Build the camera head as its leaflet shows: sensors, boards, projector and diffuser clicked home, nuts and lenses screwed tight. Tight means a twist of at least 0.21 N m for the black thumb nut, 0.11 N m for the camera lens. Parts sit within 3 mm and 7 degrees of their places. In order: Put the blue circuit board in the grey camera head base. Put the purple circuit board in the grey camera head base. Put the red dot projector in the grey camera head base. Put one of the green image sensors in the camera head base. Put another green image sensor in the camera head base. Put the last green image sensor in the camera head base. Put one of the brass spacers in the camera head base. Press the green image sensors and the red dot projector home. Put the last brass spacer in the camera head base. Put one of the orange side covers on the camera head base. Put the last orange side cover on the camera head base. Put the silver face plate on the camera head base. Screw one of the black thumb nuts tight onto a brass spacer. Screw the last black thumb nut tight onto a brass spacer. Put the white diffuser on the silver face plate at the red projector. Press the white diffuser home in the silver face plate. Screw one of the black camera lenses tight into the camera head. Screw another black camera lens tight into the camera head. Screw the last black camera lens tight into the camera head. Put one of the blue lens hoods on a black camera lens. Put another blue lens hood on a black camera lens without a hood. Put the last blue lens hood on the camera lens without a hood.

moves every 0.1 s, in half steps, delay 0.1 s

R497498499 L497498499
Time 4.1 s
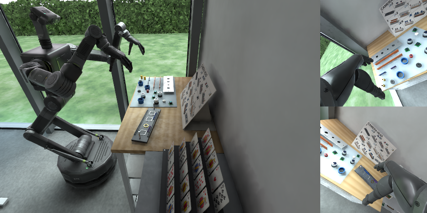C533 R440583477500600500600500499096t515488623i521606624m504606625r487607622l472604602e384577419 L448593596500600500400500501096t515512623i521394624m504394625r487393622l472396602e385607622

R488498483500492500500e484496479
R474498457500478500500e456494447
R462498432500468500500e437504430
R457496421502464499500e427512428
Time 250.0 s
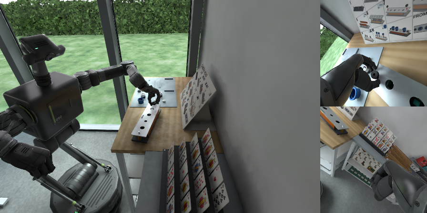C533 R398620338500600500600500499000t521544580i517548625m506543574r490540566l478539559e309602305 L485644483500600500425500434026t515474624i524433625m506433625r490460566l478461559e438603540

L498498501500532500500t501480493i499508497m500508496r500500497l501499498
L500498500500546500500t503469487i498514495m499514494
L501498502500574500500t503468487i498515495m499515494r500500497l501499497
L501496502500596500500t503468487i498516495m499515494r500500497
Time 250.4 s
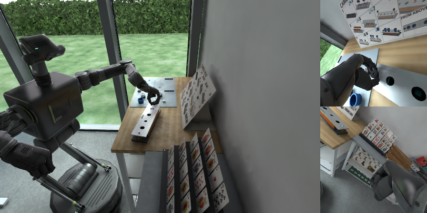C533 R397620338500600501600500499000t521544580i517548625m506543574r490540566l478539559e309602305 L485644482500600500410500456019t516470623i524436624m506436624r490460563l479460557e431602546

L501496502500610500500r500500497l500500498
L501498502497612499500t501468486r500500497l500500498
L503498501497608499500m501514494r500500497l500500498
L502498499497600499500
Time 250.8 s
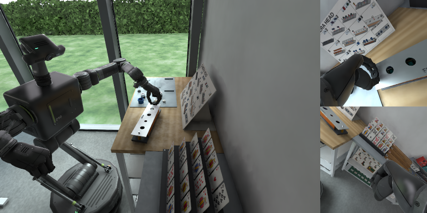C533 R397620338500600500600500499000t521544580i517548625m506543574r490540566l478539559e309602305 L485644483499600501404499528018t517470624i524436625m505436624r490460560l479460554e418603557

L502498499497596499500t500470487i497515495m501513494r500499498l500499498
L502498499497594499500
L502498499499596498500t500472489i498513496m500512495l500499498
L502498499500602500500r500499499e541500475
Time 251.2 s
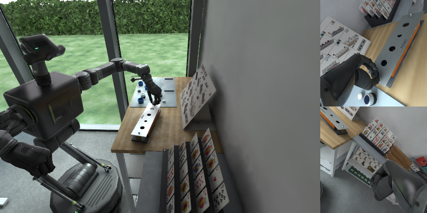C533 R397620338500600500600500499000t521544580i517548625m506543574r490540566l478539559e309602305 L485644483500600500441500581019t517470624i524436625m506436624r490459557l478459552e418603557

L501498497500606500500t500473489l500499499
L501498497500612500500r499499499
L501498497500614500500t500474490i497512496m499511496r499499499
L501498497501614502500t499475490e579500427
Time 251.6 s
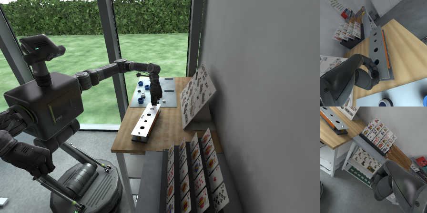C533 R398620338500600500600500499000t521544580i517548625m506543574r490540566l478539559e309602305 L485644483501600500510500599019t517470624i525436625m506436624r490458556l478458551e430604548

L499498498501614502500r500499499
L498498496501616502500
L498498496501606502500m500511495
L498498496503566501500e538494448
